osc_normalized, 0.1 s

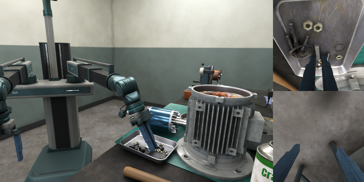R 788 15 790, 0 0 -100, 0 100 0, 80. L 867 525 822, 35 35 -87, -71 71 0, 11. Camera 1383 345 1164, -95 21 -24, 22 98 1

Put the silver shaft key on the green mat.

[0.000, 0.000, 0.000, 0.000, 0.000, 0.000, -1.00, 0.000, 0.000, 0.000, 0.000, 0.000, 0.000, 1.00]
